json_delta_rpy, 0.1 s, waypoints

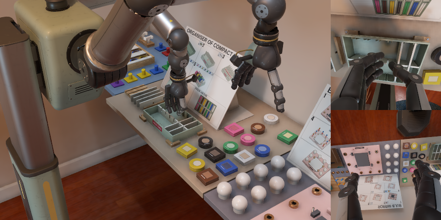R 390 -503 424, 0 0 -100, 0 100 0, 126, tips 0 -75 145, 23 74 147, 0 74 147, -23 74 147. L 460 5 74, 1 9 -100, 0 -100 -9, 10, tips 0 15 145, 23 -13 146, 0 -13 147, -23 -13 147. Base. Camera -323 -1212 1020, 43 72 -55, 85 -53 -3

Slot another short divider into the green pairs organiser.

{"right": {"position": {"x": 0.1, "y": 1.1, "z": 0.4}, "rotation": {"roll": -0.1, "pitch": -0.1, "yaw": 0.0}, "index": {"index_x": 0.0, "index_y": -0.1, "index_z": 0.0}, "middle": {"middle_x": 0.0, "middle_y": -0.1, "middle_z": 0.0}, "ring": {"ring_x": 0.0, "ring_y": -0.1, "ring_z": 0.0}}, "left": {"position": {"x": 3.1, "y": 31.1, "z": -0.6}, "rotation": {"roll": 1.0, "pitch": 0.0, "yaw": 0.1}, "thumb": {"thumb_x": 0.0, "thumb_y": 0.0, "thumb_z": -0.1}, "index": {"index_x": 0.0, "index_y": 0.2, "index_z": 0.0}, "middle": {"middle_x": 0.0, "middle_y": 0.7, "middle_z": -0.1}, "ring": {"ring_x": 0.0, "ring_y": 0.6, "ring_z": -0.1}}, "base": {"forward": -0.1, "left": 0.4, "turn_left": 0.0}}
